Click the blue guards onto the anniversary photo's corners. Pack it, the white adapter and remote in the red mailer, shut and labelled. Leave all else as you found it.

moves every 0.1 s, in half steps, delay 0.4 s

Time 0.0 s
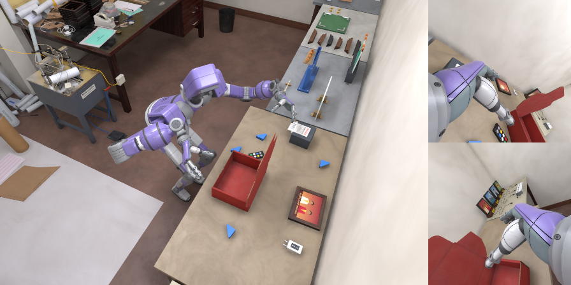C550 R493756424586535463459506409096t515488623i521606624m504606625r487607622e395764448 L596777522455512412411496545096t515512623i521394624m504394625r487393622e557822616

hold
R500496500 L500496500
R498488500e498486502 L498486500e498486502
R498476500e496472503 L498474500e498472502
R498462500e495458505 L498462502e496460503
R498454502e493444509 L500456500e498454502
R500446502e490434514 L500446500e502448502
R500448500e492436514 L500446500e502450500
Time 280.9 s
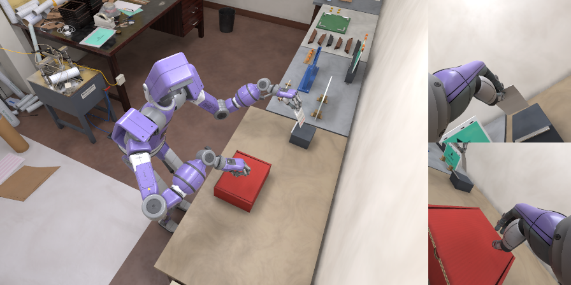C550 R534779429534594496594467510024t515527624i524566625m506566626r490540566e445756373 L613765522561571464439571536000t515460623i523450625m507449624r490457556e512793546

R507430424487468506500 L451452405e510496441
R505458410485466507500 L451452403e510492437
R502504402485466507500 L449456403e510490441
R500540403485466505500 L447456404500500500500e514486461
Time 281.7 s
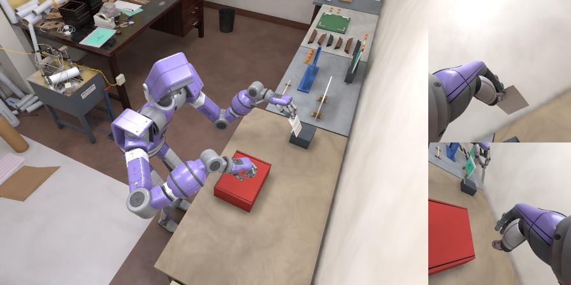C550 R536756403530595492586477545024t515527624i524566625m506566626r490540566e435739368 L595747486561570464439571535000t515460623i523450625m507449624r490457556e515792525

R489566461488468510500 L437486403500500500500e518478473
R492546479490472510500 L435496404e518478475
R496522490493484505500 L433504406498500500500e516476477
L432516408e512478476
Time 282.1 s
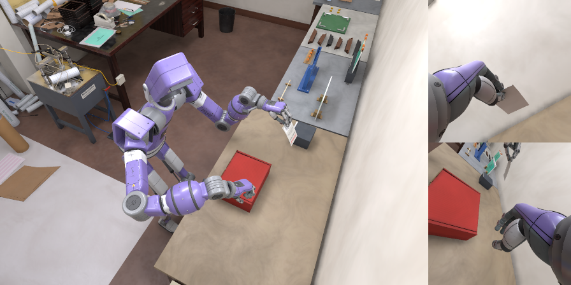C550 R534775386527596488571488569024t515527624i524566625m506566626r490540566e433744368 L581739464561571465438571535000t515460623i523450625m507449624r490457556e519788520

L430534412500500500500e511482482
L431546418e512482488
L435562428e500494490
L438576435e479518483
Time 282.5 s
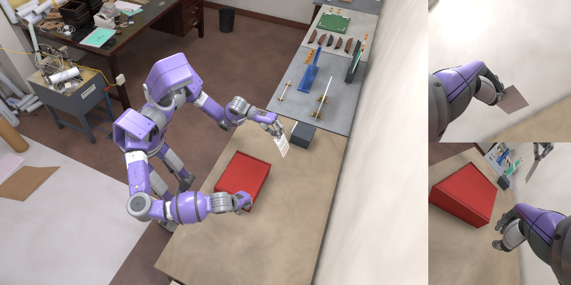C550 R533781383525596487562495578024t515527624i524566625m506566626r490540566e436746368 L569739447562571465438571534000t515460623i523450625m507449624r490457556e522783515

L445586449500500502500e463538486
L451588462e458542493
L465574475e466536504
L478556488e475526508
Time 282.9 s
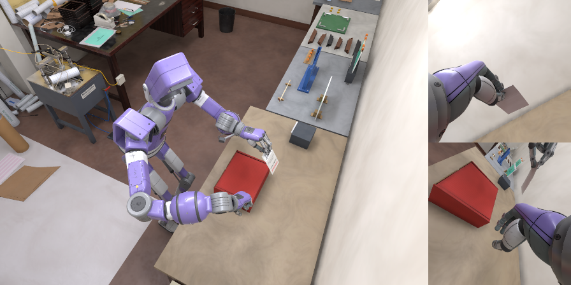C550 R533781383525596487562495578024t515527624i524566625m506566626r490540566e436745368 L556750431562570466438571534000t515460623i523450625m507449624r490457556e521783512

L491530493
hold
L500502500
hold
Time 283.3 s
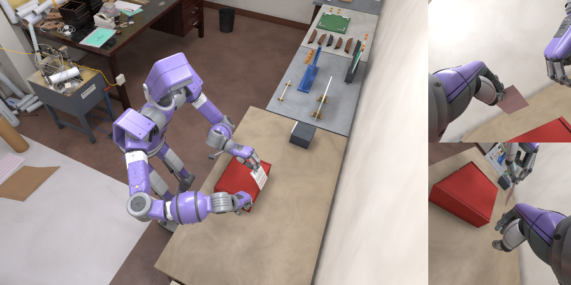C550 R533781383524596487562495578024t515527624i524566625m506566626r490540566e436746368 L546767424562571466438571533000t515460623i523450625m507449624r490457556e514790512

hold
B495505501
B487513502
B479521503
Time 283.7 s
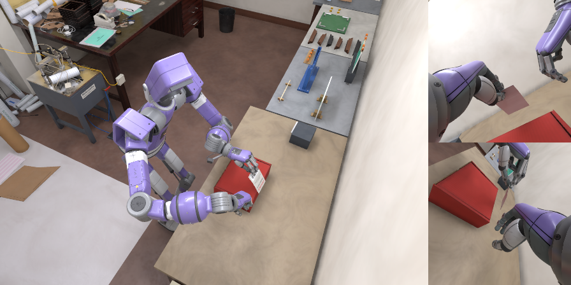C550 R533781383525596487562495578024t515527624i524566625m506566626r490540566e436746368 L546769423562571466438571534000t515460623i523450625m507449624r490457556e514791512

R497494509498498500500 B477524503
B481520503
R502502498500500500500 B489511502
hold
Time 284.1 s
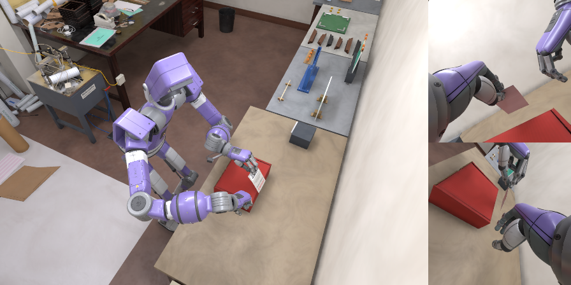C550 R532782387524596487562495578024t515527624i524566625m506566626r490540566e434746374 L545769427562571466437570534000t515460623i523450625m507449624r490457556e512791519

L501502492
hold
hold
hold
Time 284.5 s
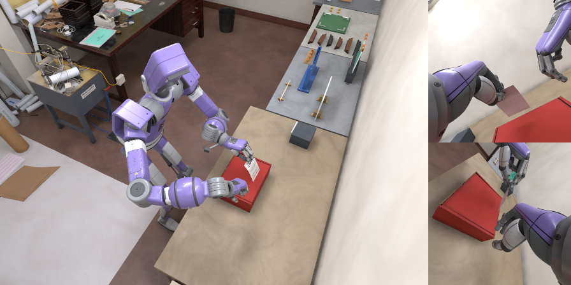C550 R530781399525596486561495579024t515527624i524566625m506566626r490540566e433746382 L542768439562571466437571533000t515460623i523450625m507449624r490457556e509791527

Lt503490497
hold
hold
Lt503489496i498509496m499507497
